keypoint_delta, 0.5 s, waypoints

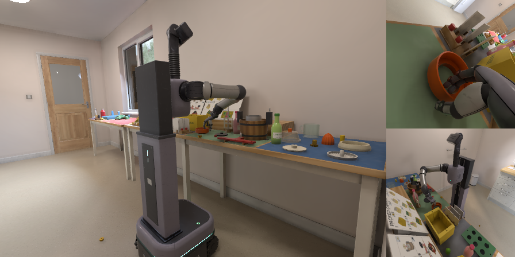R 112 225 1445, 0 100 0, -84 0 54, 26, tips 13 21 105, 20 59 105, 6 59 105, -9 34 52. Base. Camera 998, -1 15 99, 100 3 0

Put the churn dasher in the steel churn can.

R501489501501501496494501501t500499500i500500500m500500500r500499504 B500500500
